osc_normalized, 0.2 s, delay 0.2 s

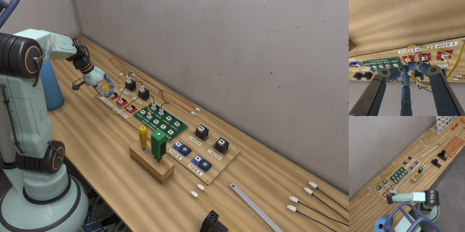R 331 132 994, 31 -24 -92, 71 70 6, 4, tips 0 -3 144, 13 4 145, -12 4 145. Base. Camera -105 -660 1679, 55 48 -69, 68 -73 4

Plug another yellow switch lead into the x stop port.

[0.097, -0.051, -0.002, 0.135, -0.085, -0.171, 1.00, 0.000, 0.000, 0.000, 0.000, 0.000, 0.000, 0.000, 0.000, 0.000, 0.000, 0.000, 0.000]
